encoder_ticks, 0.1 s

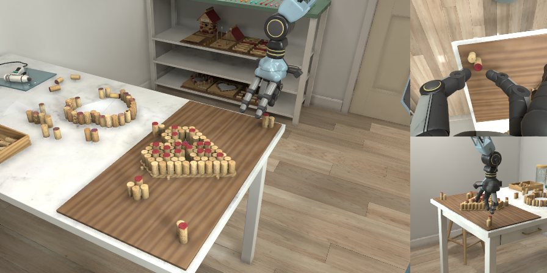R joints 80 60 28 100 -46 32 -82, 412 -559 108, 2 3 -100, 52 85 3, 29, tips 0 -27 176, 30 124 157, 0 25 178, -30 124 157. Torso joints 651. Camera 535 640 722, 7 -84 -54, -99 -10 2
2953,2730,2368,3191,1529,2413,1116,29,0,-27,176,30,124,157,0,25,178,-30,124,157,651

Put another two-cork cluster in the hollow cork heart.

2948,2735,2363,3187,1520,2413,1127,30,0,-27,176,30,124,157,0,26,178,-30,124,158,650
